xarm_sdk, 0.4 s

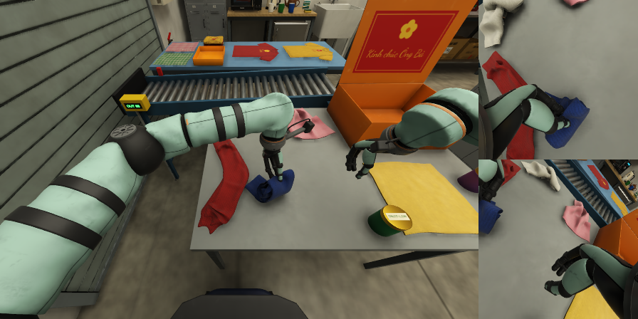R 467 -316 119, -31 0 -95, 95 0 -31, 20, tips 13 23 105, 18 56 105, 4 56 105. L 477 -115 74, -63 -28 -72, -66 -29 69, 2, tips 13 -28 105, 18 -42 106, 3 -42 106. Base. Head 0 36. Camera 212 -2 475, 64 0 -77, 0 -100 0
right.set_servo_cartesian([467.1, -316.1, 119.3, -161.9, -0.1, 89.9])
right.set_gripper_position(214)
right.move_thumb(12.8, 22.9, 104.6)
right.move_index(17.9, 55.8, 105.3)
right.move_middle(3.7, 55.7, 105.4)
left.set_servo_cartesian([477.1, -114.8, 74.1, 136.4, -0.4, -66.3])
left.set_gripper_position(18)
left.move_thumb(13.1, -27.9, 105.1)
left.move_index(18.0, -42.2, 105.5)
left.move_middle(2.8, -42.3, 105.8)
base.move(0.0, 0.0, 0.0)
head.move(0.1, 35.6)

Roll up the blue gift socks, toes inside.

right.set_servo_cartesian([467.0, -316.3, 119.2, -161.9, -0.1, 89.9])
right.set_gripper_position(213)
right.move_thumb(12.9, 22.1, 104.6)
right.move_index(17.9, 56.2, 105.6)
right.move_middle(3.7, 55.6, 105.4)
left.set_servo_cartesian([494.0, -97.0, 65.2, 125.8, 0.0, -58.4])
left.set_gripper_position(0)
left.move_thumb(18.5, -71.1, 79.0)
left.move_index(14.1, -13.8, 87.7)
left.move_middle(4.9, -27.7, 96.9)
